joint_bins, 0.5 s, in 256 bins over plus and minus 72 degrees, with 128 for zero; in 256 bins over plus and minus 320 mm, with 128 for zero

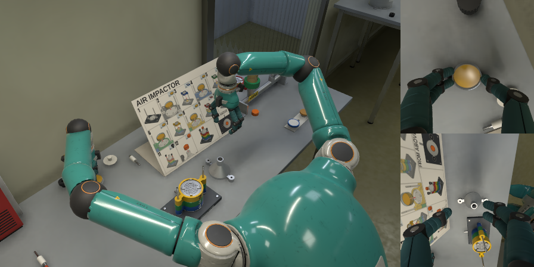R joints 133 61 -68 105 -64 103 68, 438 -100 192, -1 0 -100, -99 -17 1, 57, tips 0 -38 145, 12 37 147, -12 37 147. L joints 119 66 -91 63 -75 84 -8, 642 326 19, 0 0 -100, 87 -50 0, 48, tips 0 33 145, 12 -32 147, -12 -32 147. Torso joints 367. Base. Camera -206 503 957, 58 -45 -68, -61 -79 0

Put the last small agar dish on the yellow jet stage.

128 128 128 128 128 128 128 117 128 128 128 128 128 128 128 128 128 133 128 129 126 129 134 127 67 128 128 128 128 128 128 128 128 128 128 128 128 128
